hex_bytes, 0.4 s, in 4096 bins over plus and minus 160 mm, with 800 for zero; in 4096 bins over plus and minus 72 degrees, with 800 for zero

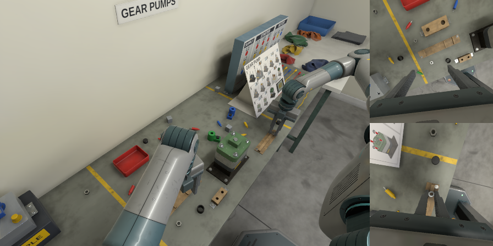R 484 753 743, 0 100 0, 81 0 -59, 20. L 3 606 299, 0 100 0, 83 0 56, 108. Base. Camera 777, 3 69 72, 100 -4 0

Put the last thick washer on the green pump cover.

7747DE583800800800FFF800800800800800800284800800800
